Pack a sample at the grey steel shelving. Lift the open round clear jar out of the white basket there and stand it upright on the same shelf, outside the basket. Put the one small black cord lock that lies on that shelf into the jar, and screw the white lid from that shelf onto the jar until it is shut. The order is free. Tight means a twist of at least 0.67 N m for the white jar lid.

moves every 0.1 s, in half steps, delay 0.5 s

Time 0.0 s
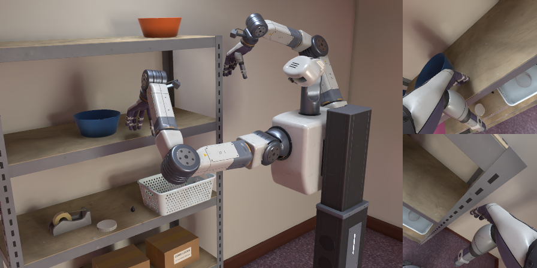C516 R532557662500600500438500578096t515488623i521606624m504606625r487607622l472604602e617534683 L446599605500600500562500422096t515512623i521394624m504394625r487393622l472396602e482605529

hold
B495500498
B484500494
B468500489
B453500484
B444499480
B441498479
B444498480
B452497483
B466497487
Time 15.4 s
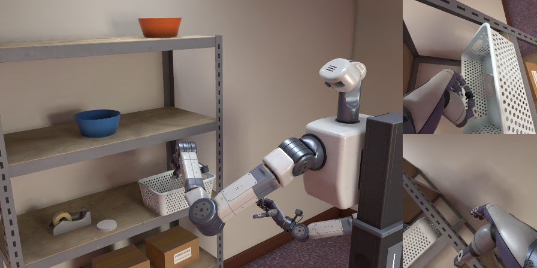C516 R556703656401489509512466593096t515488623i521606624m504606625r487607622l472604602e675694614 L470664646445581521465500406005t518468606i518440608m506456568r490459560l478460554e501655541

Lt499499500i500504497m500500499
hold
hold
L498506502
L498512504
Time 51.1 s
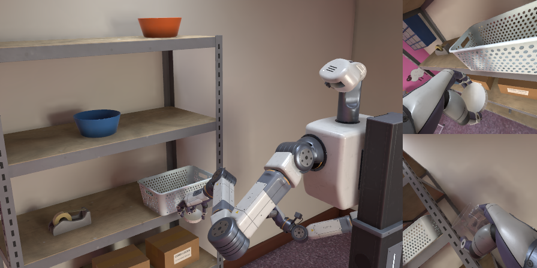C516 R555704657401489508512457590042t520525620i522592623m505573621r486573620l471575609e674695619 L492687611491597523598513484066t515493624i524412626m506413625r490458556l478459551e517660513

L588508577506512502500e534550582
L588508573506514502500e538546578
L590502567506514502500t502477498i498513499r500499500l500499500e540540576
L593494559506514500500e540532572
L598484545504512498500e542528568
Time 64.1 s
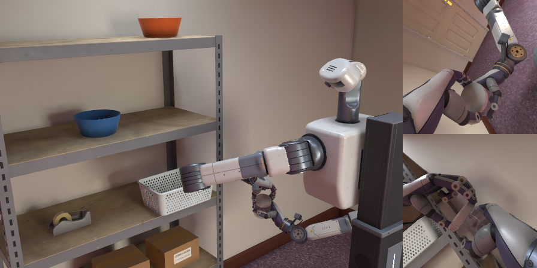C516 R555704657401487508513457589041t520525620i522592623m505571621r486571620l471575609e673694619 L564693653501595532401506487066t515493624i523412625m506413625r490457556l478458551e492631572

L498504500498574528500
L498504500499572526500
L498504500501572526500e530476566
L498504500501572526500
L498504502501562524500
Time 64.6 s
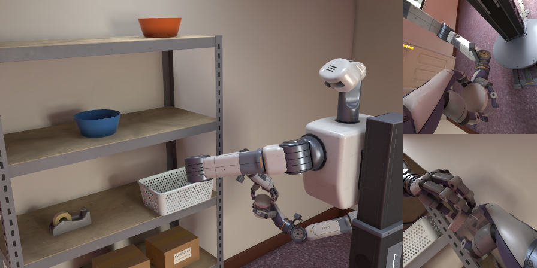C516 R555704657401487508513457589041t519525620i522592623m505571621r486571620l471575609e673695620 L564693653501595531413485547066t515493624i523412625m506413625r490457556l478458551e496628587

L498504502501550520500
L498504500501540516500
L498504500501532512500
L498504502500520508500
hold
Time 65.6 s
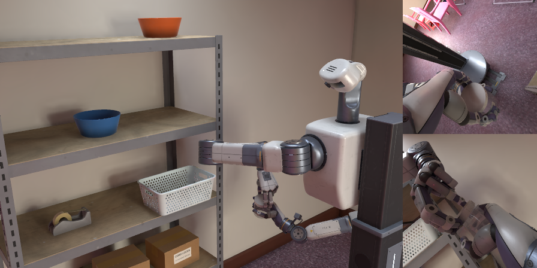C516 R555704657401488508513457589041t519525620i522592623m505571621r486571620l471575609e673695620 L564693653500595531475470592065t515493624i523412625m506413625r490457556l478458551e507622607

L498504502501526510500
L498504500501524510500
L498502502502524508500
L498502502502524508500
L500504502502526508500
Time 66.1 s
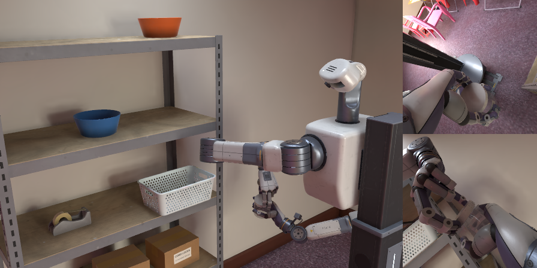C516 R555704657401488508513457589041t519525620i522592623m505571621r486571620l471575609e673695620 L564693653500595531492469595065t515494624i523412625m506413625r490457556l478458551e508620610

L500504500501526510500
L498504502501526510500
L498502502502524508500
L498502502502524508500
L498504502500526508500t498477498
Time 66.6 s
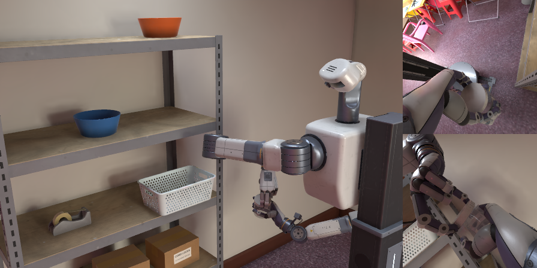C516 R555704657401488508513457589041t519525620i522592623m504571621r486571620l471575609e673695620 L564693653500595531511469594065t515494624i523412625m506413625r490457556l478458551e511618613

L498504502499526510500
L498504502501526510500t495477498m502510500
L498502502502520508500
L498502502502516504500t493476498
L498504502502512504500
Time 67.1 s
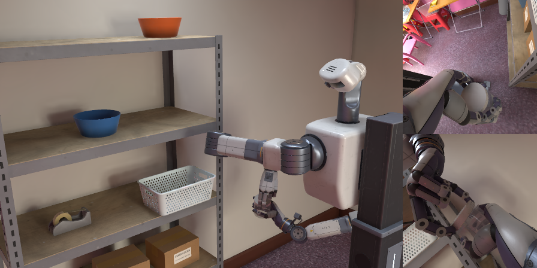C516 R555704657401488509513457589041t519525620i522592623m504571621r486571619l471575609e673695619 L564694653500595531534471590066t519494624i522412625m506414624r490457556l478458551e514616616

L498504502502512504500t491477498
L500504502500512504500
L500502502500514504500t490476497
L500502502502514504500
Rm500494497l501502500 L498502502502514504500t489476497i502513500
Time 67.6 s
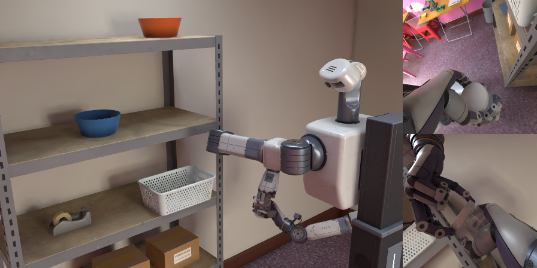C516 R555704657401488510514457589041t519525620i522592623m504571621r486571619l471575609e673695619 L564694653500595531544472585066t520494625i522412625m506414625r490457556l478458551e515615617

Rm500493497l501502501 L498504502502512504500
Rm500492497l501502501 L498504502502512504500t487476497
R500500500500500500500 L500500500500498500500
Rm500492496l502498500
Rl503496499
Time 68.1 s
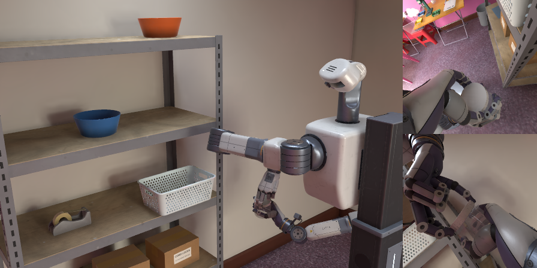C516 R555704657401487510515457589041t519526620i522592623m504571620r486570619l471576609e673695619 L564694653500595531551473582066t519494624i522412625m506414625r490457556l478458551e516615618

hold
hold
L502500500500506502500
L500500500500508502500
L500500500502510502500
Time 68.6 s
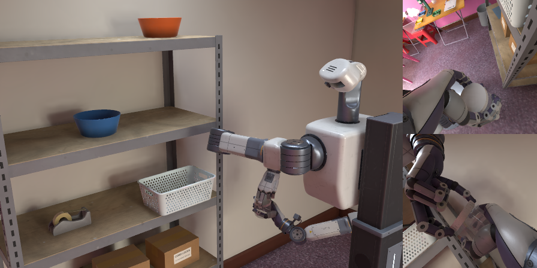C516 R555704657402486512517457589040t519526620i522592623m504569620r486570619l471576609e672695618 L564694653499595531549473583066t515494624i523412625m507413625r490457556l478458551e516615618

Rl501501500 L500500500502510502500
Rl501501501
L500500500500506502500
Rl502500501 L500502500500506502500
Rl503498500 L500502500502508502500
Rl503496499
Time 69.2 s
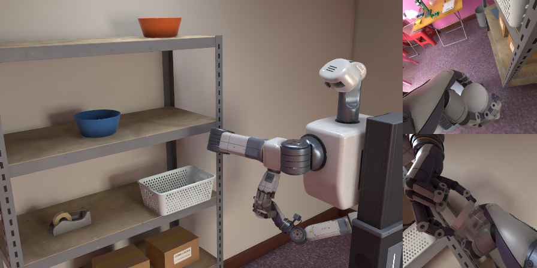C516 R555704657402486512517457589040t519526620i522592623m504569620r486569619l471577609e672695618 L564693653500595531552474581066t516494624i523412625m507413625r490457556l478458551e516614618

L500500500
Rt500515496i500496501m500496499r500498500l500501500 Lt489477497
Rt500499500i499500500m500500501r500501500l500500501
Rt500498500i500502500m500502500r500502500l500503501
Rt500498500i500504500m500504500r500504500l501503501
Rt499489502i500508500m500508501r500515501l500512499 Lt501479498i499512500m500513498
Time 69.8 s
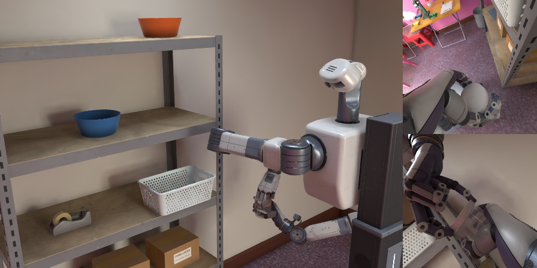C516 R555704657402486512517457589039t519526620i522592623m504569619r486569619l472576609e672695618 L564694653500595531554474580066t516494624i523412625m507413625r490457556l478458551e516614618

Rt498474504i500518498m500529504r500531502l500521494 Lt505479499
Rt497461497i499524491m500532502r501543496l501532484 L502500500500502500500t508479499m499514498
Rt498465492i499537475m500537493r502535490l500534476
Rt501471485i498526478m500532485r502524486l499523481 Lt507478499
Rt499481487i499510490r501511491l499509491
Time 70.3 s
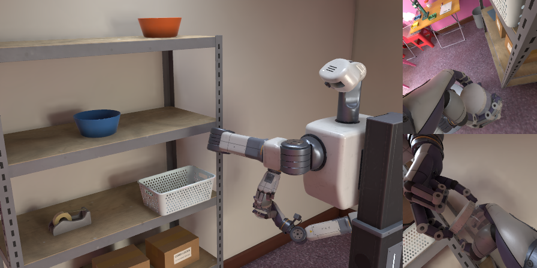C516 R556704657401487511515457589051t519519621i522596623m504573620r486574619l471581610e672695619 L564694653500595531555474579065t505492623i525413626m508411626r490457556l478458551e516614618

Rt498489490i500495502r500507494l499504495
Rt498495494i501493505m501505496r499506496 L500498500500498500500
Ri501496503l499502497
R506502500i500498502r500503498 L498496500500490496500t504477498i498512499m499512498
R514508501i500499501m500501500 L494494500500478492500
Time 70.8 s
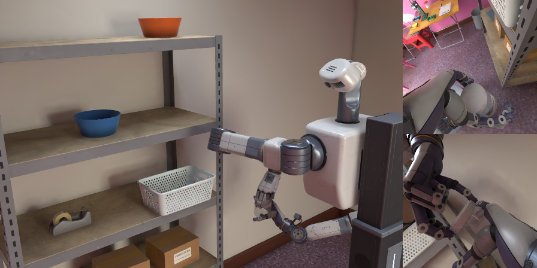C516 R555704657401487510515457589096t517471614i520638601m503622614r488623610l470622587e673695619 L564694653500595531556474579065t511493624i525413626m508412626r490457556l478458551e517614618

R528516504 L488488497501460486500
R538522504l500500501 L486484497499446482500
R546524505 L488486497499436478500t504476498i498512500
R546524503 L494492498499432478500e466512462
R544522504l500500499 L496496498499432478500
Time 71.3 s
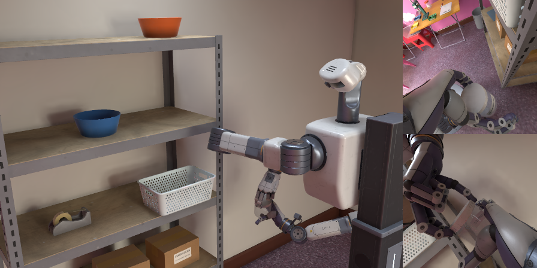C516 R556704657401487510515457589096t515464606i521630607m504630608r487631605l469625583e673695619 L564693653500595531552473581066t513494624i524413626m507413625r490457556l478458551e515615617

R538520504l500500499 L498496500501432478500
R530516504 L498498498501432476500
R522512501l501499501 L498500498501432476500
R514508501 L500500498499434476500e471518450
L500498500499434478500
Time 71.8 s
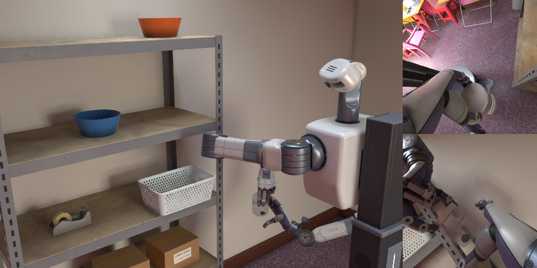C516 R566710658401487510515457589096t515464606i521630607m504631608r488631605l469625584e681694620 L561690652499595531502469595066t516494624i523413625m507413625r490457556l478458551e507618609

Rl500500501 L500498500499432478500
L500498498501432478500
L498498498501434476500t500476498
Rl500501499 L498498498501434476500e476514435
L500500498501432478500
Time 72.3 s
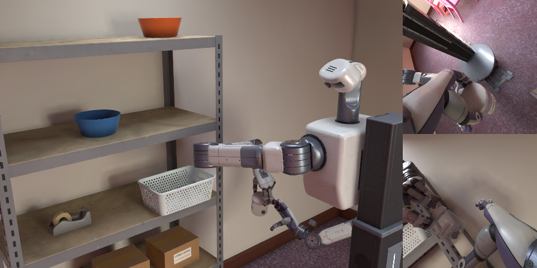C516 R572713659401487510515457589096t515464606i521630607m504631608r488631605l470624584e684693621 L561690652500595531438476575066t516494624i523413625m507413625r490457556l478458551e500623596

L500500498501432478500
L500498498501432476500
L500498498499434476500e487502443
L500498498499432478500
L500500500499432478500
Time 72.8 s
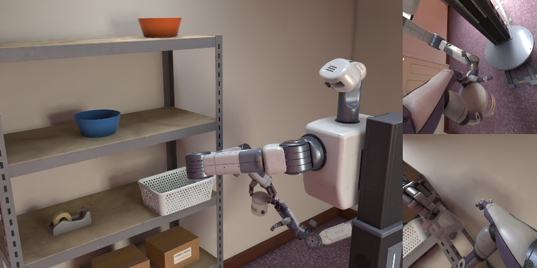C516 R572713659401487510515457589096t515464606i521630607m504631608r488631605l469625584e684693621 L561690652500595531404492526066t515494624i523413626m507413625r490457556l478458551e493627581

L500500498501432478500
L500498498501432476500
L502498498501432476500
L502500498499432478500
L500500500499430478500
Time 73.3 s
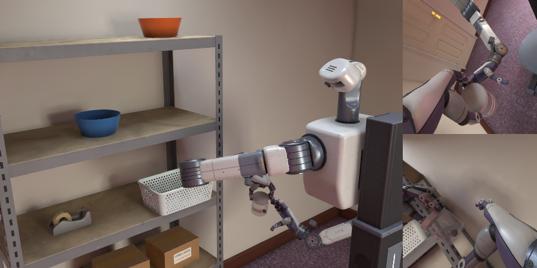C516 R572713659401487510515457589096t515464606i521630607m504631608r488631605l469625584e684693621 L561689652500595531404509474066t515494624i523413626m507413625r490457556l478458551e490629567

L500498500501430478500
L500498500501432478500
L498496500501430478500
L500498502501430478500
L500498502501430478500
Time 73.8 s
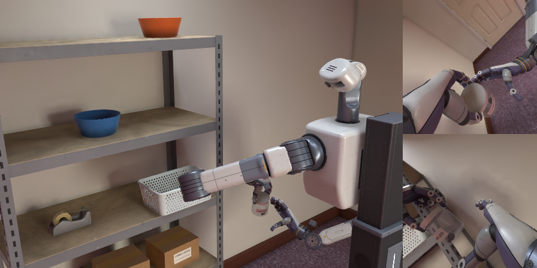C516 R572713659401487510515457589096t515464606i521630607m504631608r488631605l469625584e684693621 L561689651501595531437525426066t515494624i523413626m507413625r490457556l478458551e493641555

L496500498499432478500t503476498e555572515
L488502493497430478500
L465508486495438482500
L431514472491448487500
L402520461488464493500e477470449
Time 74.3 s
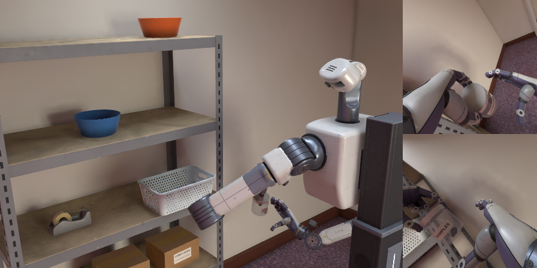C516 R572713659401487510515457589096t515464606i521630607m504631608r488631605l469625584e684693621 L561688651501595532495532405066t515494624i523413626m507413625r490457556l478458551e505661551

L392522454488476497500e460444434
L392522454488486499500e456430429
L392520454488490501500e460424428
L395514450488492501500t500476498e464418430
L399508442490492501500e470410428
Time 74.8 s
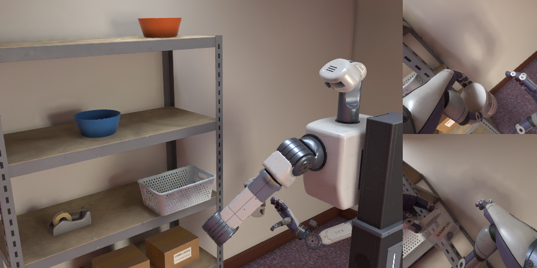C516 R572713659401487510515457589096t515464606i521630607m504631608r488631605l469625584e684693621 L549691646500596528549524416066t516494624i523413626m507413625r490457556l478458551e511668547

L403498435490492501500
L410490427492492500500
L414482421492494500500
L419474415494494502500
L425470416494494502500
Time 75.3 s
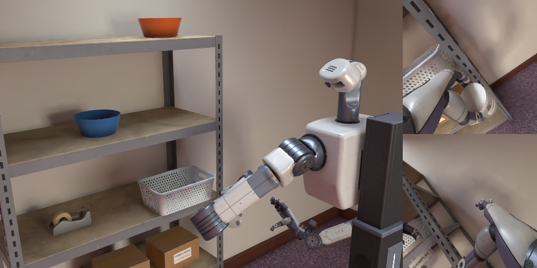C516 R572713659401487510515457589096t515464606i521630607m504631608r488631605l469625584e684693621 L525695635498598519557517419066t515494624i523413626m507413625r490457556l478458551e501648529

L427470414494494500500
L425468414494494500500
L425468412494494500500
L422468420494494500500
L416466429496492500500
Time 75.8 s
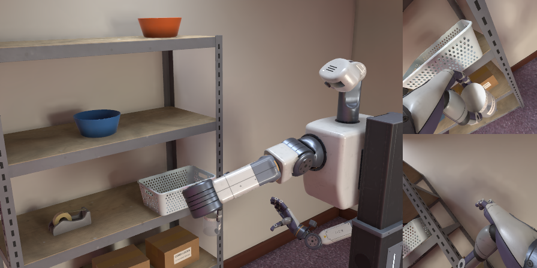C516 R572713659401487510515457589096t515464606i521630607m504631608r488631605l469625584e684693621 L501691613496599512562512422066t515494624i523413626m507413625r490457556l478458551e499616513

L411464445496492500500
L408462465496492500500
L407460485496492500500
L408460505498492500500
L409460517498492500500
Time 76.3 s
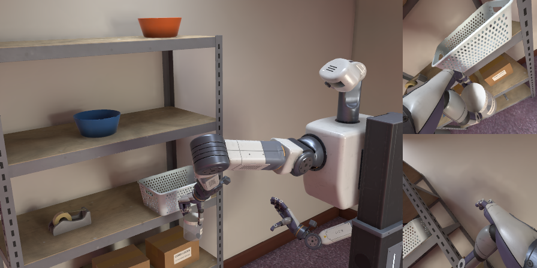C516 R572713659401487510515457589096t515464606i521630607m504631608r488631605l469625584e684693621 L482683593496600507566508425066t515494624i523413626m507413625r490457556l478458551e506584507

L410462525498492498500t503476498i500512499m499511498
L414462531498492498500
L418466536498492498500
L426476538500494500500
L434486540500496500500
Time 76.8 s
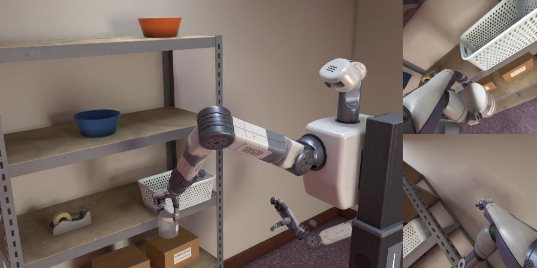C516 R572713659401487510515457589096t515464606i521630607m504631608r488631605l469625584e684693621 L461674589496600505571506429066t515494624i523413626m507413625r490457556l478458551e507569518

L444496539500496500500
L456502540
L466508536
L472508531t500476498i499512500e488522535
L479508525e489520519
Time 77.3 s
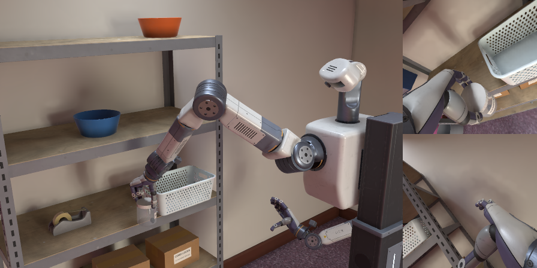C516 R572713659401487510515457589096t515464606i521630607m504631608r488631605l469625584e684693621 L439666598498600504575504434066t516494624i524413625m506413625r490457556l478458551e504559550

L485506517e491516510
L491504512
hold
hold
hold
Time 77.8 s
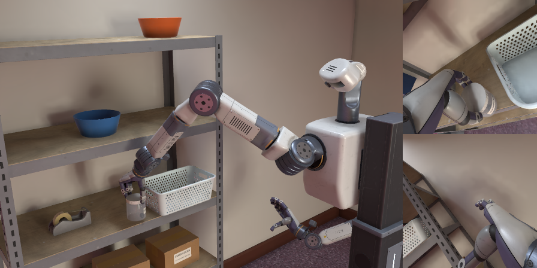C516 R572713659401487510515457589096t515464606i521630607m504631608r488631605l469625584e684693621 L431667607498600503576504435066t515494624i524413625m506413625r490457556l478458551e502563564

hold
L498502502
L496506506
L494508508e492512498
L494508506
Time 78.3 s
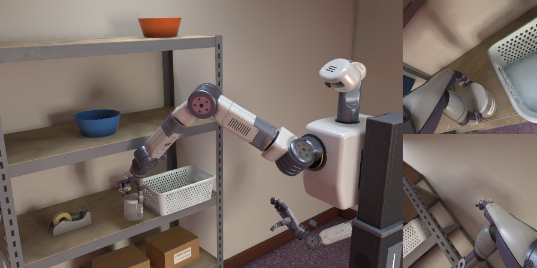C516 R572713659401487510515457589096t515464606i521630607m504631608r488631605l469625584e684693621 L429668609498600503576504435066t515494624i524413625m506413625r490457556l478458551e501565565

L496506504
L498506502
L500508500
L500510500
L500510500
L500508500
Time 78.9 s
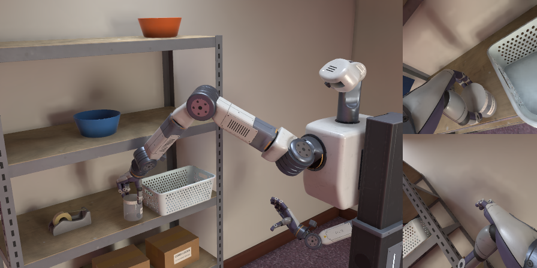C516 R572713659401487510515457589096t515464606i521630607m504631608r488631605l469625584e684693621 L428669610498600503576504435066t515494624i524413625m506413625r490457556l478458551e500567565

L502508500
L500500500
hold
hold
hold
